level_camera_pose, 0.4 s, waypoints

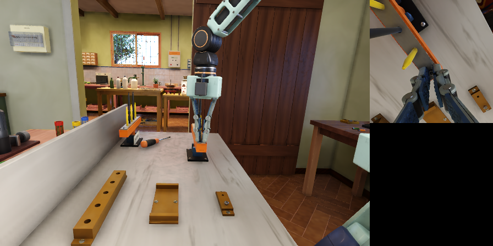R 59 174 600, 0 100 0, 95 0 -31, 8. Base. Camera 293, 1 22 98, 100 -3 0
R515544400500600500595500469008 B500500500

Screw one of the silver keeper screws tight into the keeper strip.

R515544400499600500534500406000
